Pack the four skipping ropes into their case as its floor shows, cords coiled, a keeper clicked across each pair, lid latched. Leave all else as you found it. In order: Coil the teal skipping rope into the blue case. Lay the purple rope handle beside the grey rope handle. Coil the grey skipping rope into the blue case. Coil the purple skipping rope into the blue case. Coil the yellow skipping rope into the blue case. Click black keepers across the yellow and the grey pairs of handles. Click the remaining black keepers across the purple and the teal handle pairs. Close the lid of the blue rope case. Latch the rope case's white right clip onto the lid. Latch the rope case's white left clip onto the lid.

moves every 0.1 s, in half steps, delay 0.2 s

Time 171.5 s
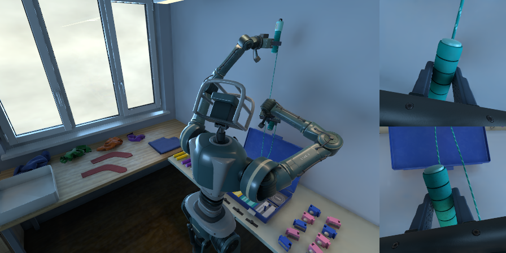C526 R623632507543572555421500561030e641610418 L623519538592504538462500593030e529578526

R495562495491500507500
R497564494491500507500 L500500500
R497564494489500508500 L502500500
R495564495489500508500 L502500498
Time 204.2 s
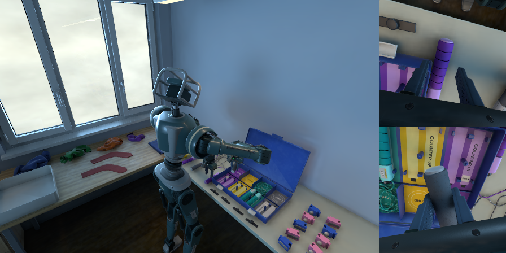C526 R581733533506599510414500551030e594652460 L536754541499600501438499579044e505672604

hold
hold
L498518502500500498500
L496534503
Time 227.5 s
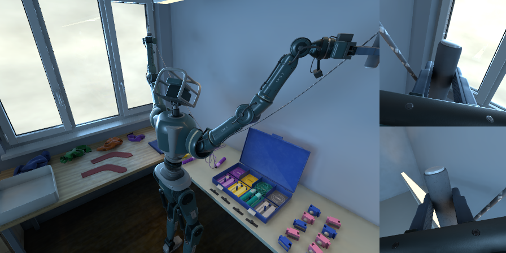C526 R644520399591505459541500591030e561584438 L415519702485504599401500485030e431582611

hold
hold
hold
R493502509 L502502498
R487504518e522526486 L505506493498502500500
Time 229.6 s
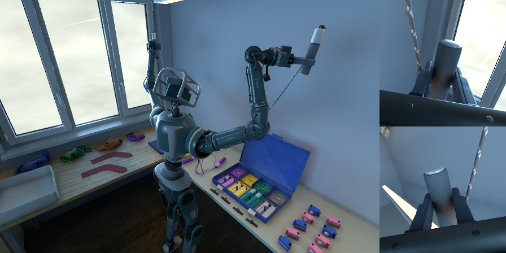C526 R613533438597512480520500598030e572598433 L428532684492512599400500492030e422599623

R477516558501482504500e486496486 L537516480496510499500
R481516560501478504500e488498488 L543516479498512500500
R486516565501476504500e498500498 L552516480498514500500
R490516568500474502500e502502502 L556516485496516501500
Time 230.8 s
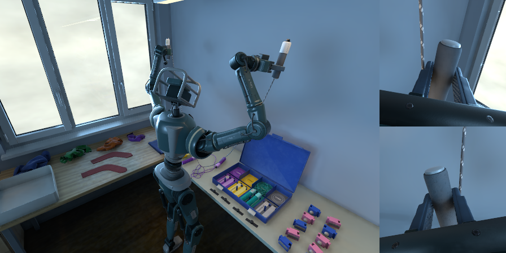C526 R604546479594520528471500596030e574600435 L460545673521521595402500522030e424604626

R497532549497484507500 L541532490494512501500
R495532543497484507500 L537534490494510501500
R493534533497486507500 L527534490494510501500
R493534523499490504500 L519532489492508503500
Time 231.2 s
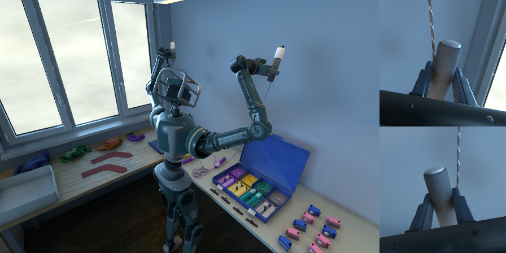C526 R604552488589525538461500592030e577602436 L467551672529524593404500529030e424607628

R490534514497494507500e500512488 L512532486492504503500
R489536508497496507500e495510481 L506536485492502501500
R488536504497496507500e492510477 L502538486492502501500
R488536502497498507500e495512481 L500536486494502503500
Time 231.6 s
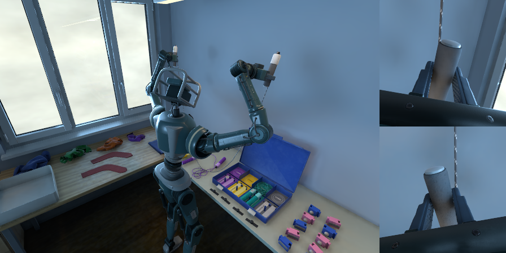C526 R602560492586529542456500590030e577605433 L471559669532530590406500533030e422611629

R492532501497498507500 L502532490494502503500
R494526501 L503524493
R498514500498500502500 L501514496496500501500
L498504498498500500500
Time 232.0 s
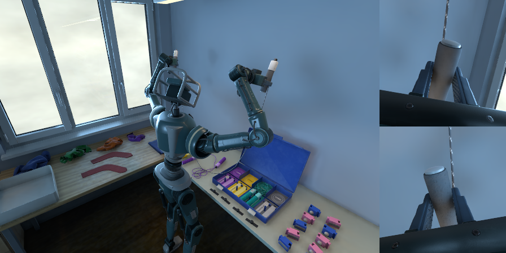C526 R600567492584534543455500589030e577608430 L471566666532534588406500534030e420614629

hold
hold
hold
hold
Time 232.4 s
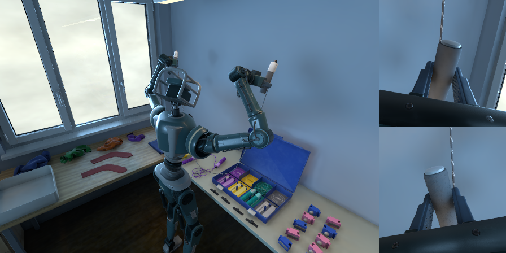C526 R600567492584534542455500589030e577608430 L471566666532535588406500534030e420614629

L500500500
R500498498
hold
hold
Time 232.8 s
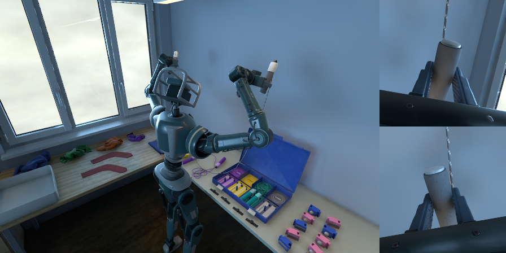C526 R600567492584534542455500589030e577608430 L471566666532535588406500534030e420614629

hold
hold
hold
hold
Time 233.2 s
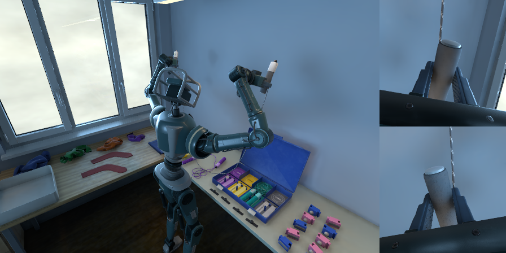C526 R600567492584534542455500589030e577608430 L471566666532535588406500534030e420614629

hold
hold
hold
hold
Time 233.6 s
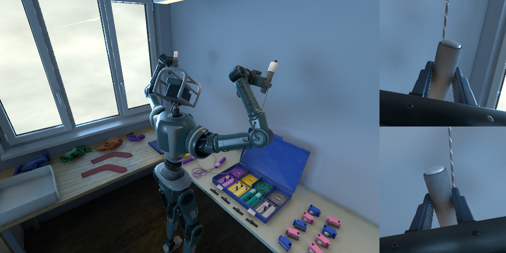C526 R600567492584534542455500589030e577608430 L471566666532535588406500534030e420614629

hold
hold
hold
hold
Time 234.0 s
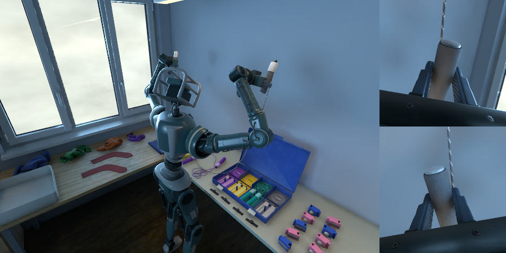C526 R600567492584534542455500589030e577608430 L471566666532535588406500534030e420614629

hold
hold
hold
hold
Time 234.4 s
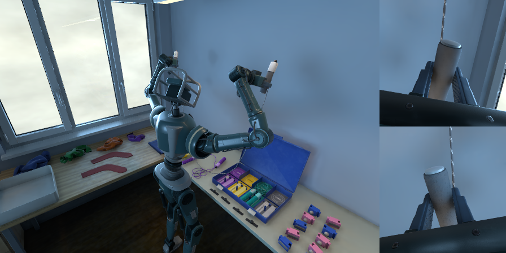C526 R600567492584534542455500589030e577608430 L471566666532535588406500534030e420614629

hold
R493518491498502502500 L489516496496498501500
R487536480497504507500 L479534493494494503500
R482546472497506509500 L472546490492492503500
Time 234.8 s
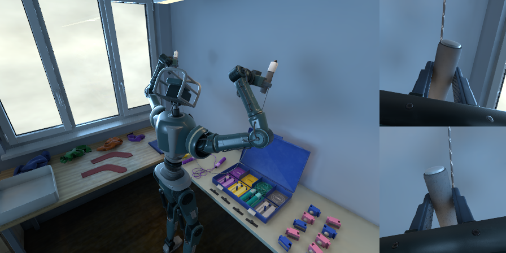C526 R599569491584535542455500589030e576608430 L470567666532536588406500534030e419615629

R479550471496506511500 L468552489490490503500
R482548472495506509500 L470548488490492503500
R484540476497506509500e488516477 L476538491492494503500e472514490
R492522487 L487522494494496501500e478504489
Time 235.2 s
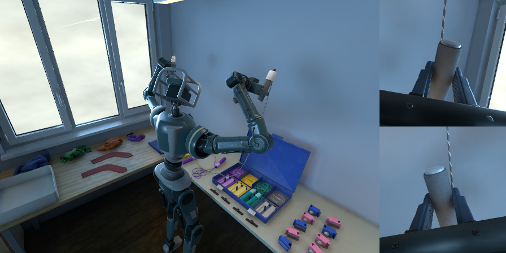C526 R595579485583541537459500591030e575613425 L464578664525541587404500528030e414621629

R497508494
hold
hold
hold
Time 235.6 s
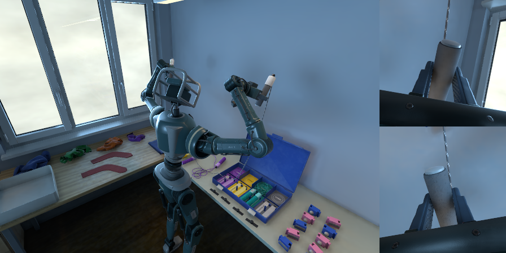C526 R594582484583544536461500592030e574615423 L462581663523544587403500526030e412621627

hold
hold
hold
hold
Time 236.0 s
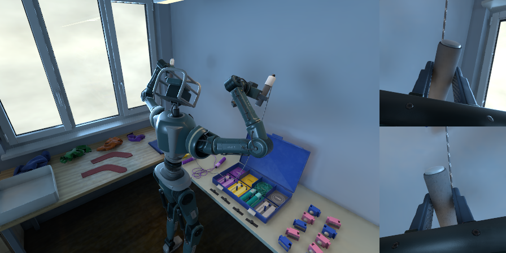C526 R594582484583544536461500592030e574615423 L462580663523544587403500526030e412621627

B498500500
B491500500
B480500500
B469500500
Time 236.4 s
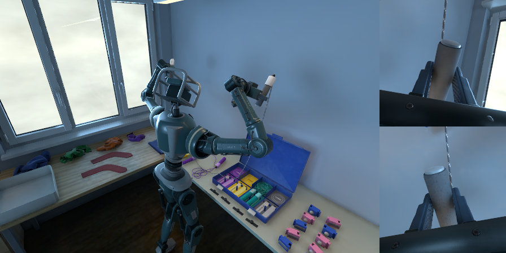C526 R594582483583544536461500592030e573615422 L461581663523544587403500526030e411621627

B459500500
B451500500
B444500500
B438500500
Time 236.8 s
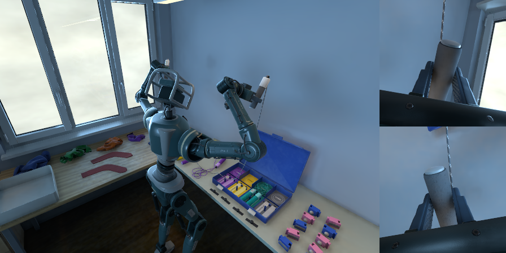C526 R578582471583544536461500592030e560615412 L446581651523544587403500526030e398621617

B434500500
B433500500
B433499500
B437499500
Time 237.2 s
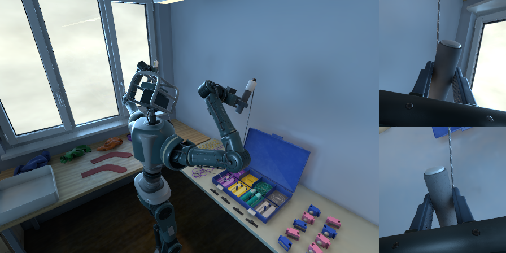C526 R557582456583544536461500592030e538615395 L425580635523544587403500526030e375621599

B439500500
B445500500
B453500500
B461500500
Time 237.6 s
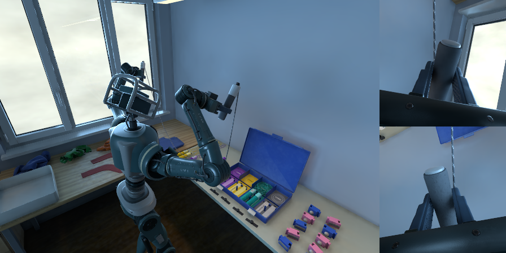C526 R534582438583543536461500592030e517615379 L402580617524544587403500526030e354621583

B470500500
B481500500
hold
hold
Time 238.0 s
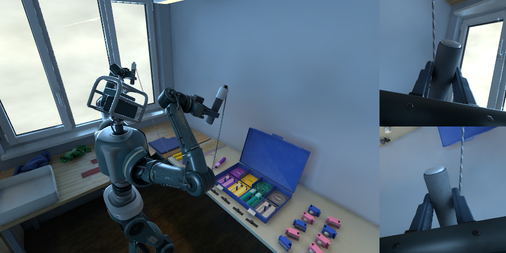C526 R525582431583543536461499592030e506615371 L393580610524544587403500526030e343621575

hold
hold
hold
hold
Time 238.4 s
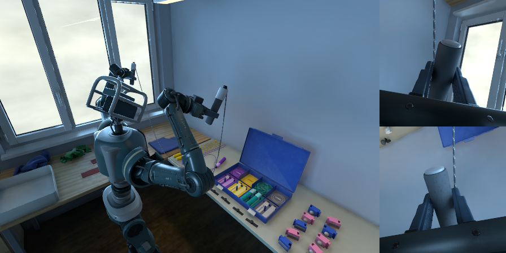C526 R526582432583544536461500592030e506615371 L394581611523544587403500526030e343621575

hold
hold
hold
hold
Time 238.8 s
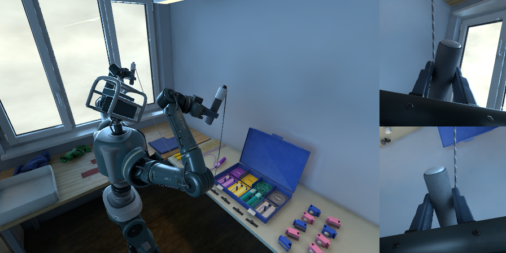C526 R526582431583544536461500592030e506615371 L394581611523544587403500526030e343621575

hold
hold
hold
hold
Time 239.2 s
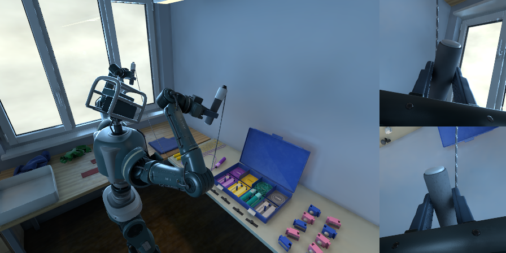C526 R526582431583544536461500592030e506615371 L393580611523544587403500526030e343621575

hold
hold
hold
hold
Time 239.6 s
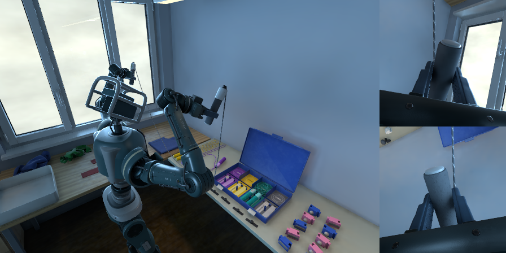C526 R526582431583544536461500592030e506615371 L393580611523544587403500526030e343621575

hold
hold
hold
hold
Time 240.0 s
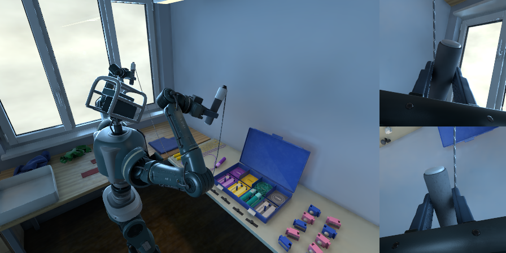C526 R526582431583544536461500592030e506615371 L393580611523544587403500526030e343621575

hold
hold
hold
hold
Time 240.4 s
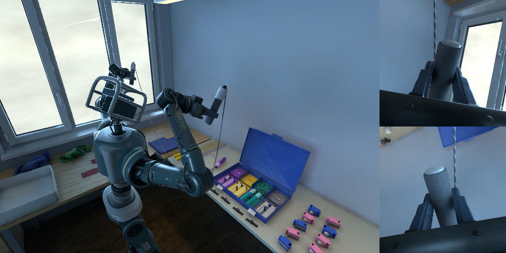C526 R526582431583544536461500592030e506615371 L393580611523544587403500526030e343621575

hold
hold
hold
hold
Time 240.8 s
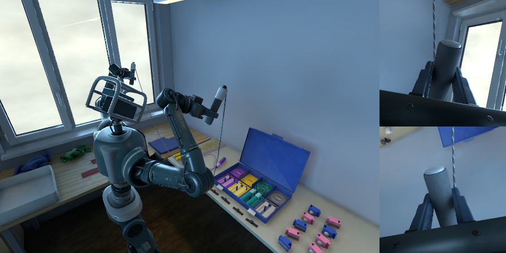C526 R526582431583544536461500592030e506615371 L393580611523544587403500526030e343621575

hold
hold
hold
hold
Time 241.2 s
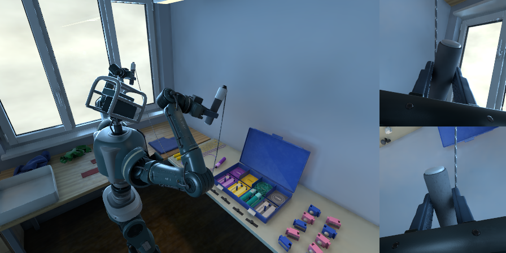C526 R526582431583544536461500592030e506615371 L393580611523544587403500526030e343621575

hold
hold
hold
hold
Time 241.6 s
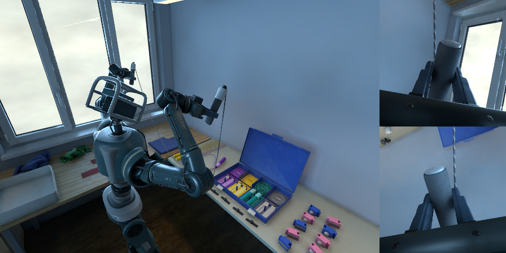C526 R526582431583544536461500592030e506615371 L393580611523544587403500526030e343621575

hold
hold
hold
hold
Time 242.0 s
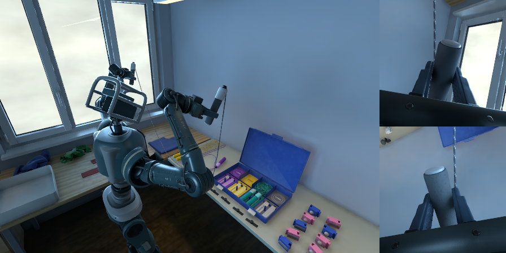C526 R526582431583544536461500592030e506615371 L393580611523544587403500526030e343621575

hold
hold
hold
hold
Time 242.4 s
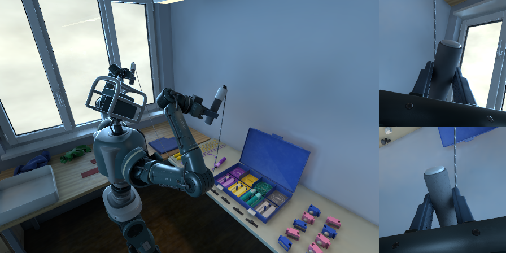C526 R526582431583544536461500592030e506615371 L393580611523544587403500526030e343621575

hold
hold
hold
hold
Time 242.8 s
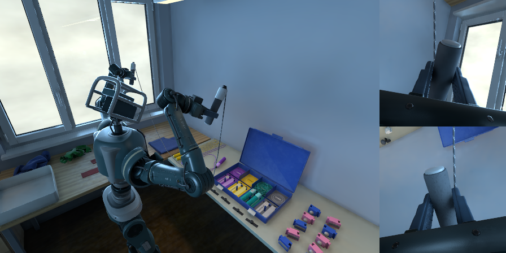C526 R526582431583544536461500592030e506615371 L393580611523544587403500526030e343621575

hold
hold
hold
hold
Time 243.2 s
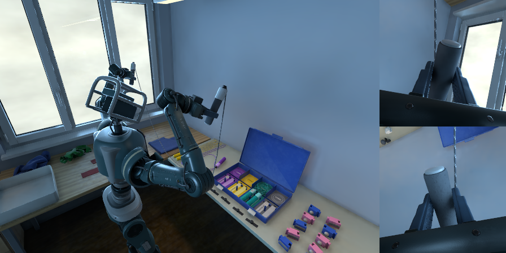C526 R526582431583544536461500592030e506615371 L393580611523544587403500526030e343621575

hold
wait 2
B499500500
B492499500
B478497500
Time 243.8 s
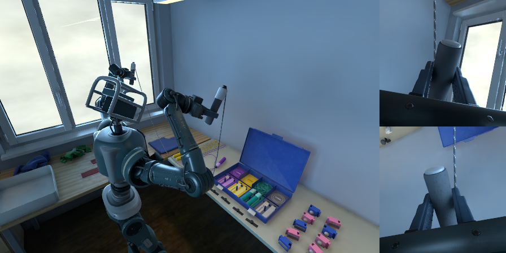C526 R526582431583544536461500592030e506615371 L393580611523544587403500526030e343621575

B462495501
B451493501
B445492501
B446493501
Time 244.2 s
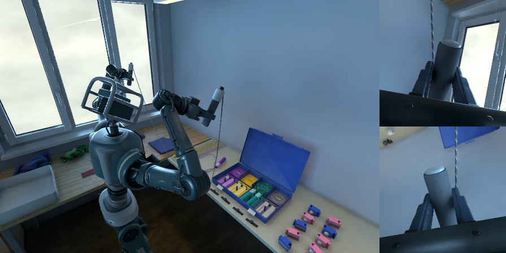C526 R518582424583544536461500592030e496615361 L386581603523544587403500526030e333621565

B452494501
B463495500
B479497500
hold
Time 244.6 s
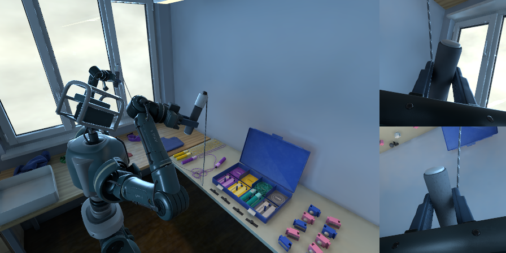C526 R501582407583543536460499592030e481615346 L368580586523544587403500526030e318621550

hold
hold
hold
hold
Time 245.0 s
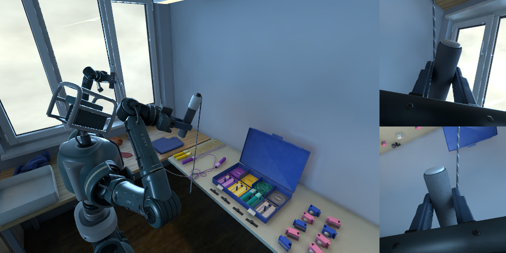C526 R500582406582544536460500592030e480615345 L367581585523544587403500526030e317621549

hold
hold
hold
hold
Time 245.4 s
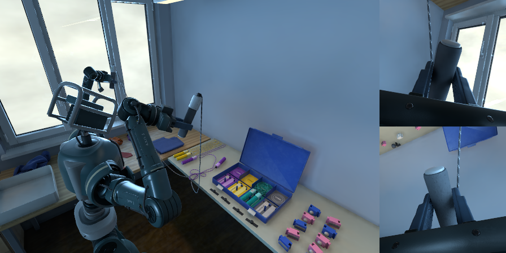C526 R500582406583544536460500592030e480615345 L367580585523544587403500526030e317621549

hold
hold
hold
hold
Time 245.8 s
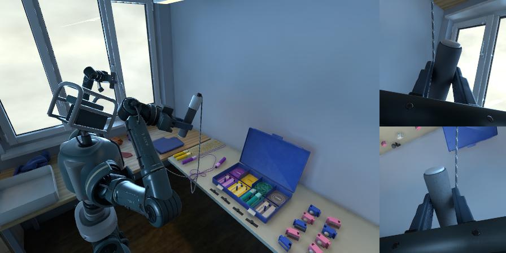C526 R500582405583544536460500592030e480615345 L367580585523544587403500526030e316621549

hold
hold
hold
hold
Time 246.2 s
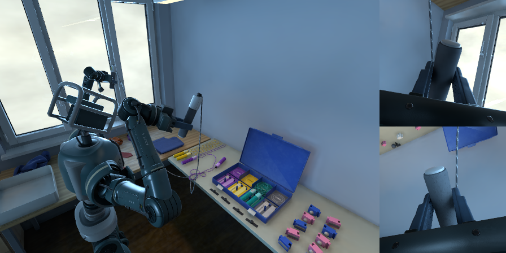C526 R500582405583544536460500592030e480615345 L367580585523544587403500526030e316621549

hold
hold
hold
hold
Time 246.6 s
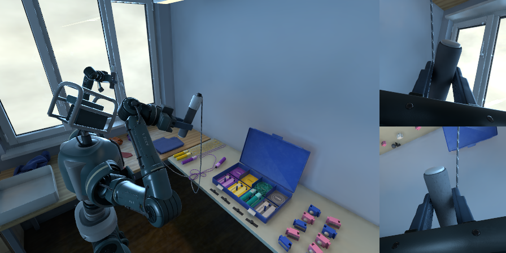C526 R500582406583544536460500592030e480615345 L367580585523544587403500526030e316621549

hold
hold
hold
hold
